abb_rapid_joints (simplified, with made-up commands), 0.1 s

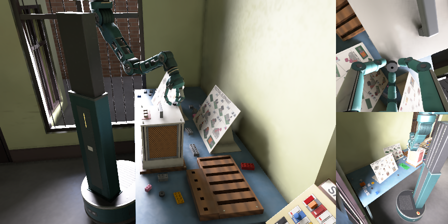R joints 96 34 83 -7 -77 -171, 15 -536 1057, 0 0 -100, 27 96 0, 33, tips 0 -25 152, 22 13 152, -21 12 152. Torso joints 828. Base. Camera -977 -1102 1565, 76 47 -44, 52 -85 -1
MoveAbsJ [95.6,34.2,82.9,-6.6,-77.5,-170.7], v10, fine, tool0;
g_MoveTo 33.1;
Set_thumb [0.0,-24.6,151.9];
Set_index [21.8,12.6,152.1];
Set_middle [-21.4,12.4,152.1];
Set_torso [828.0];
Set_base [0.0,0.0,0.0];

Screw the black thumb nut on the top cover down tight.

MoveAbsJ [95.5,34.1,82.9,-6.8,-77.6,-170.8], v10, fine, tool0;
g_MoveTo 32.6;
Set_thumb [0.0,-24.2,151.9];
Set_index [21.7,12.6,152.1];
Set_middle [-20.4,12.4,152.1];
Set_base [0.3,0.0,0.0];
